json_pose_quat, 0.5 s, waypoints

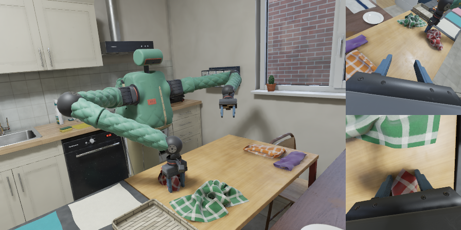R 761 -343 144, 0 0 -100, -9 -100 0, 59. L 664 178 367, 45 -64 -62, -82 -58 0, 59. Base. Camera 1498 -898 707, -77 60 -23, 63 78 -8
{"right": {"position": [0.761, -0.343, 0.144], "rotation": [0.000, -0.999, 0.045, -0.001], "gripper": 0.059}, "left": {"position": [0.664, 0.178, 0.367], "rotation": [0.201, 0.798, -0.414, 0.389], "gripper": 0.059}, "base": [0.000, 0.000, 0.000]}

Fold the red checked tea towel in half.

{"right": {"position": [0.759, -0.342, 0.140]}, "left": {"position": [0.664, 0.178, 0.368]}}
